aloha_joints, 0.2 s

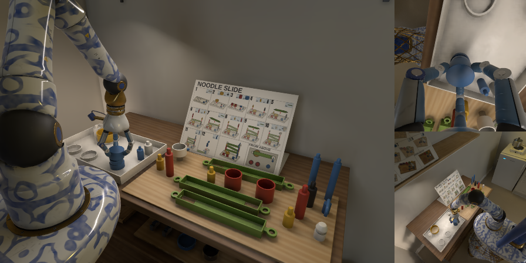R joints -43 34 -25 121 39 34 0, 403 173 78, -6 11 -99, 98 -19 -8, 47, tips 0 -32 146, 27 16 145, -28 16 146. Torso joints 572. Base. Camera -151 -484 554, 78 45 -44, 50 -87 0
[-0.753, 0.599, -0.431, 2.116, 0.677, 0.600, -0.008, 0.33, 0.000, -0.032, 0.146, 0.027, 0.016, 0.145, -0.028, 0.016, 0.146, 0.572, 0.000, 0.000, 0.000]

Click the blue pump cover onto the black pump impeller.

[-0.749, 0.605, -0.423, 2.119, 0.684, 0.590, -0.014, 0.23, 0.000, -0.003, 0.133, -0.006, -0.004, 0.125, 0.007, -0.006, 0.125, 0.572, 0.000, 0.000, 0.000]
